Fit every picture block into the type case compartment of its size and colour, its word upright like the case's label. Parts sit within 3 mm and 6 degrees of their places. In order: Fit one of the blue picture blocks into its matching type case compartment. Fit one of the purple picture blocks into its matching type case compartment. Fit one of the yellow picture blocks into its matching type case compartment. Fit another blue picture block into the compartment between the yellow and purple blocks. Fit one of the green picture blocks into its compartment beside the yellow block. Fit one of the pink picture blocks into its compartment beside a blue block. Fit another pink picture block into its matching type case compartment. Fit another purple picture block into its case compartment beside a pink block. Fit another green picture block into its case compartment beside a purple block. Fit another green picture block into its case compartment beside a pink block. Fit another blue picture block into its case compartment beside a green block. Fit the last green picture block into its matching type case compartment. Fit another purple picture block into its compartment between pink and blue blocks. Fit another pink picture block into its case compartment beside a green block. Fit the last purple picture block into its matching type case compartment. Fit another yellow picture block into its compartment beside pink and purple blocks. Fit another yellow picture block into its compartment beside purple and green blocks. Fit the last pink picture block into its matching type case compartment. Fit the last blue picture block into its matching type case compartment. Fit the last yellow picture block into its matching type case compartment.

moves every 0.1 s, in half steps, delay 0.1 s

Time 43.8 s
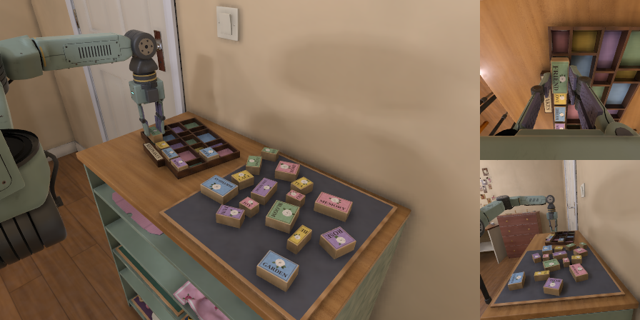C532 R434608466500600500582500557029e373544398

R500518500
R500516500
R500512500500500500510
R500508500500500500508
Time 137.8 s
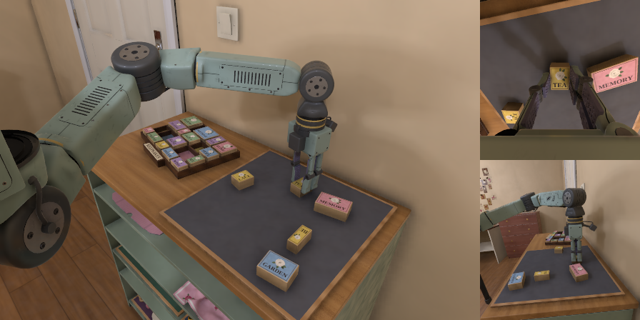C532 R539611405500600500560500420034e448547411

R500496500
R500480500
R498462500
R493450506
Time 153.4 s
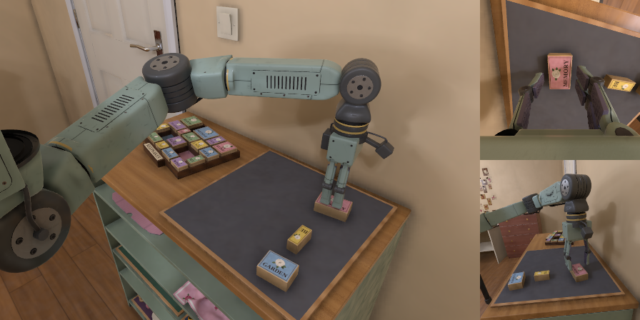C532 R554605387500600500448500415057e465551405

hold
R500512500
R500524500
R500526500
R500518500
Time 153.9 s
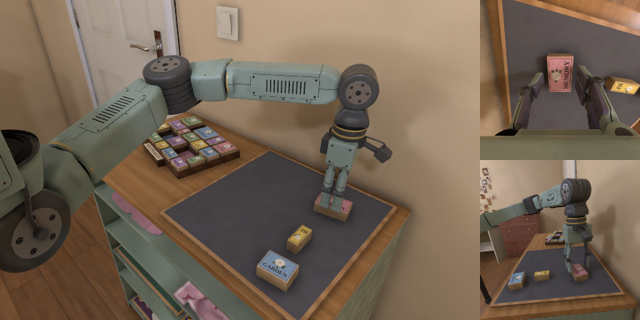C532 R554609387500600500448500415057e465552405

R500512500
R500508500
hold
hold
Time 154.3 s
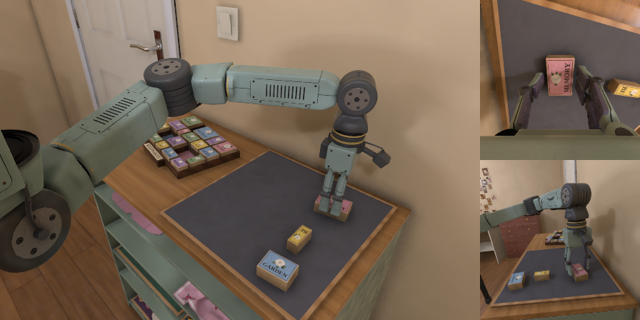C532 R554611387500600500448500415057e465553406

R500500500500500500478
hold
hold
hold
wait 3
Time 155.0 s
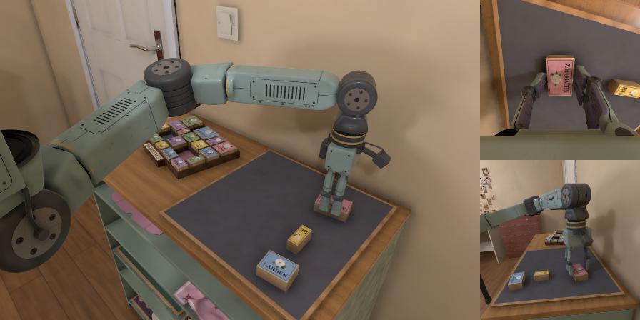C532 R554611387500600500448500415048e465553406

hold
hold
hold
R500496500
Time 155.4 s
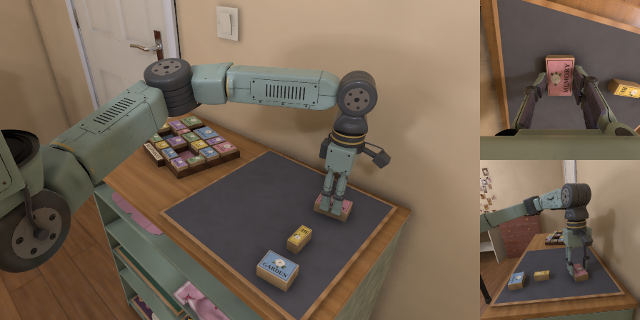C532 R554611387500600500448500415045e465553406

R500480500
R498462500
R493450504e493482497
R482448510502502500500e484484504
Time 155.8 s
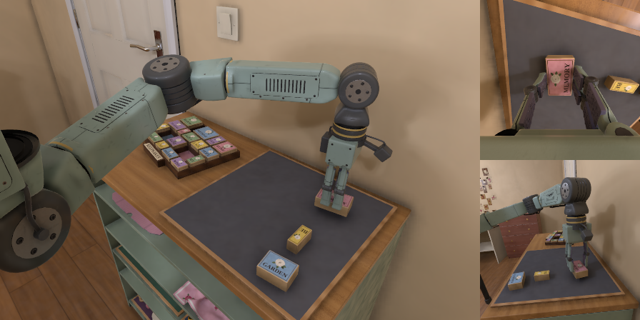C532 R553606387500600500448500415045e465552405

R461456525500506500500e462484515
R437466539500510500500
R419482549500512502500
R412496553500512502500
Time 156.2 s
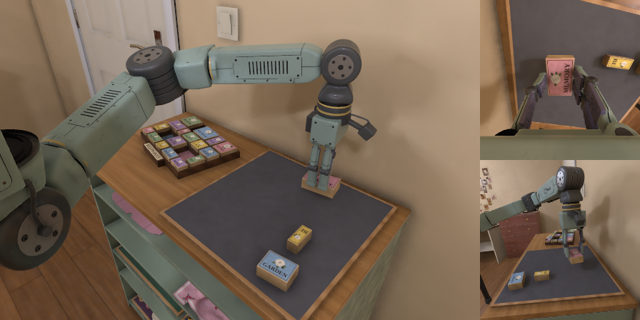C532 R544598393501600500444501417045e457548408

R410500555498512502500
R410500557498510500500
R408500558498510500500
R408500558500512502500
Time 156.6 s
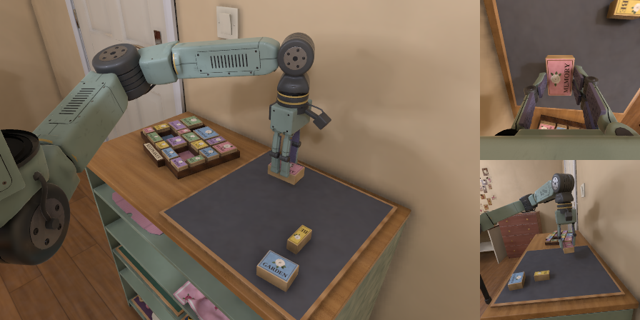C532 R525597405501600500437501422045e438548414

R410500555500512502500
R410500555500510502500
R407502558500510502500
R407500558498512502500
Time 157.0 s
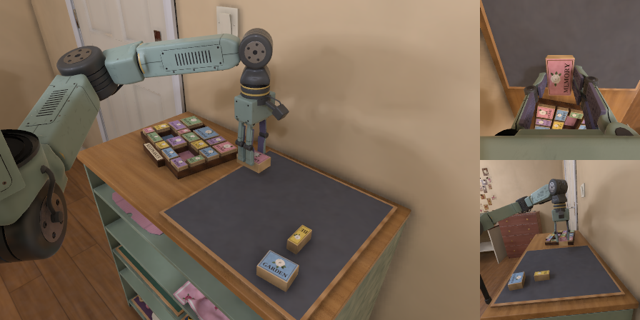C532 R506597417500600500431501427045e419550416

R408500558498512500500
R408500556500512500500
R410500555500510502500e423496478
R408500556500510502500e426484472
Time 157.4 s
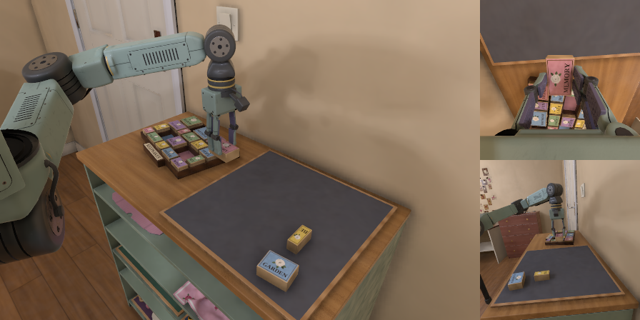C532 R487598429501600500425500434045e401553414

R408504558500510502500e432490472
R410512555500512500500
R423518548500512500500
R437520539500510500500
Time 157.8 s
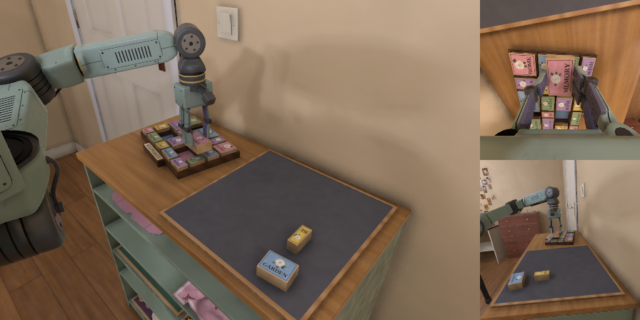C532 R469599440500600500420500440045e387552409

R461518525500506502500
R479516515500504502500
R491514506
R498508500
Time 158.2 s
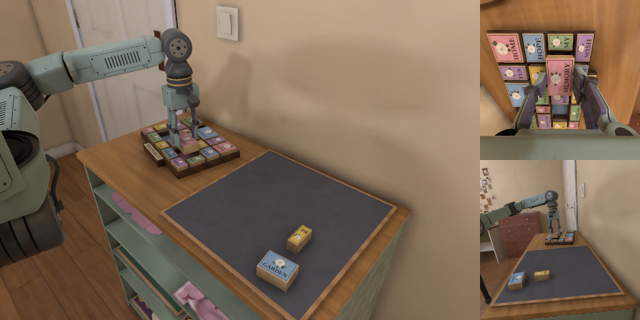C532 R461603445500600500417500444045e381555407

hold
hold
R500500500
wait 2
R500510500
R502520500
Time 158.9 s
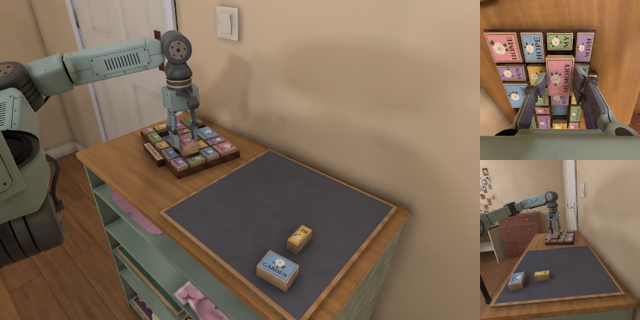C532 R461604445500600500417500444045e381556407

R502524500
R500518498
R500514498
R500512500
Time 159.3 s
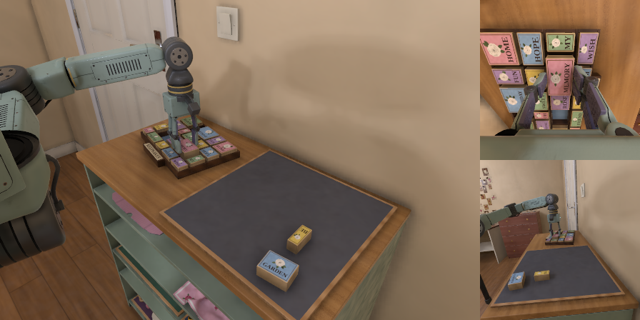C532 R461608445500600500417500444045e380558407

R500508500
R500506500500500500510
R500502500502500500508
hold
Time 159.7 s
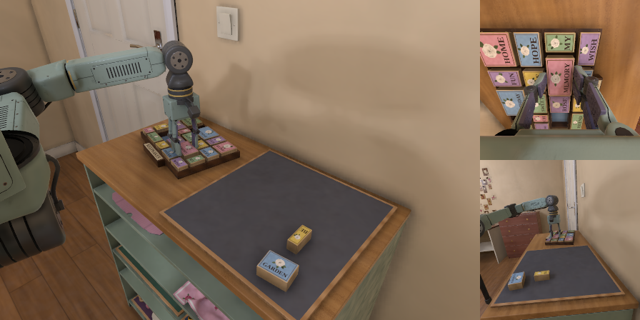C532 R461610445500600500417500444046e380559407

hold
R500498500
R500482500
R500466500498500500504
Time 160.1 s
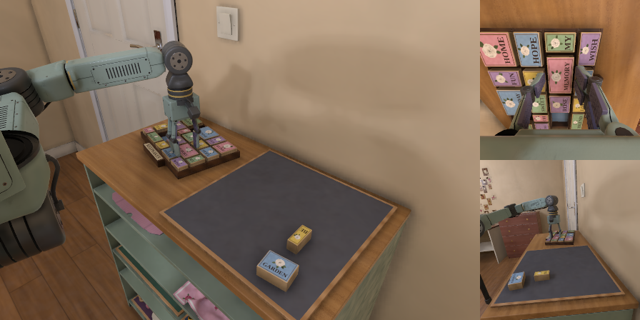C532 R461610445500600501417500444053e380559407

R505456493500498500500
R512458481500496500500
R525464455500494500500
R538474432500492500500
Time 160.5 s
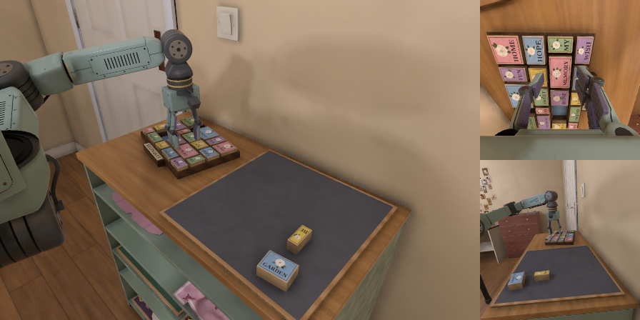C532 R462602443500600500418500442057e381555406

R548486413500492500500
R554498404498492500500
R556502401498490500500
R556502401500490500500
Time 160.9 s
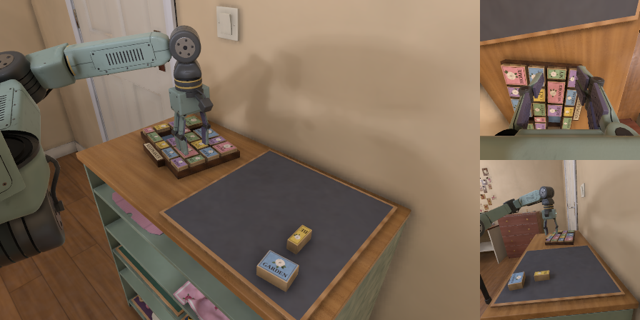C532 R471598427500600500422500438057e384550407

R557502401500490498500
R557504399498490498500
R557504399498490498500
R556502401498492500500
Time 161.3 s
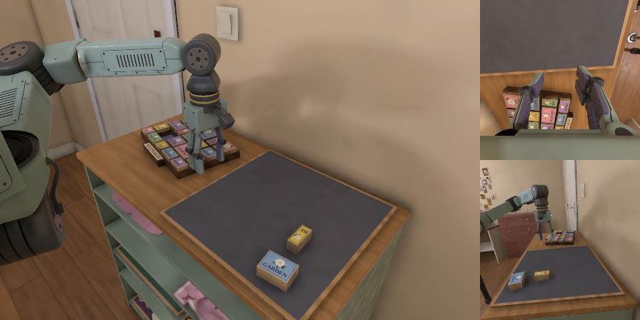C532 R483599406500600501426500432057e393546409

R557502399498492500500
R557504399498490498500e584494516
R557504399500490498500e592510518
R557502399500490498500e599502510
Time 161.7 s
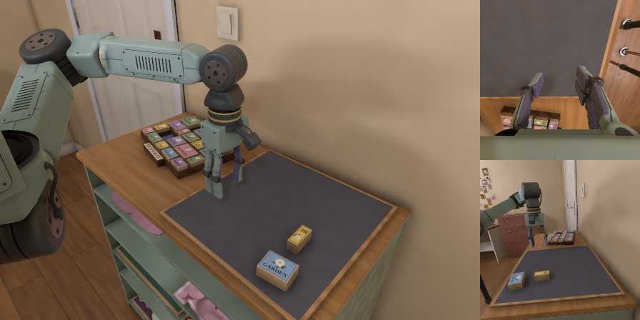C532 R494600385500600500431500428057e408541412

R557502401500492500500e606502505
R557502401498492500500e609510502
R556508401498490498500e607506492
R554512404500490498500e604494480
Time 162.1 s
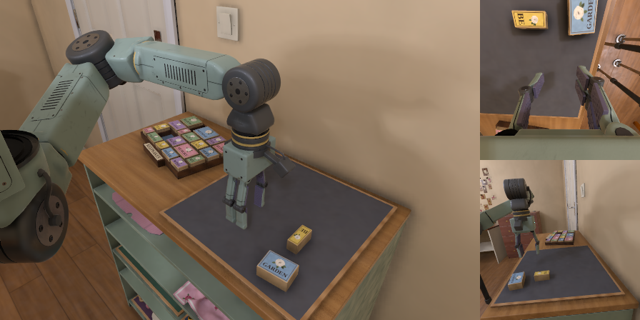C532 R506600364499600500436500423057e431543413

R547516418500492498500e596514482
R540518431500492498500e585526485
R527518455
R513514477500496500500
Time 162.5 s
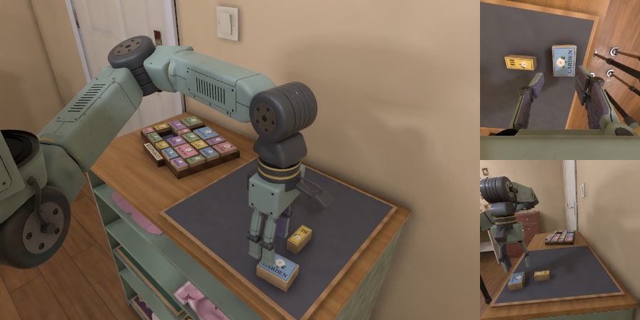C532 R516603346500600500441500419057e451545409

R504510491
R502508498
hold
hold
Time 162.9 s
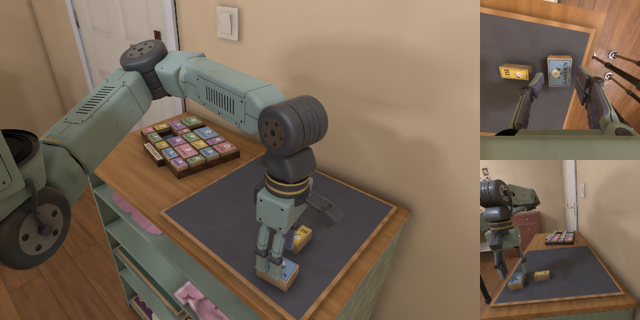C532 R518606343500600501443500418057e455545408

hold
R500510500
R500522500
R500526500498502500500
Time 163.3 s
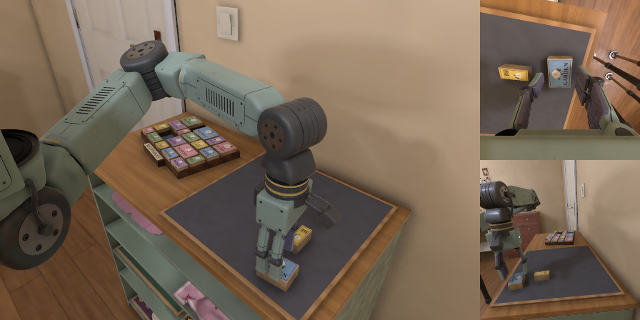C532 R518607343500600501443500418057e455546408

R500518500
R500512500
R500508500
hold
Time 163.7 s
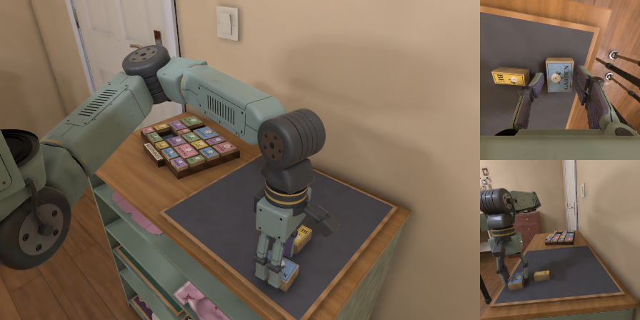C532 R518611343500600500442500418057e455548409

hold
R500500500500500500478
hold
hold
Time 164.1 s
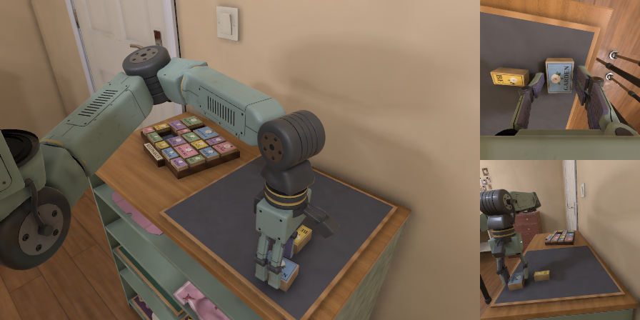C532 R518611343500600500442500418055e455548409

hold
hold
hold
R500496500
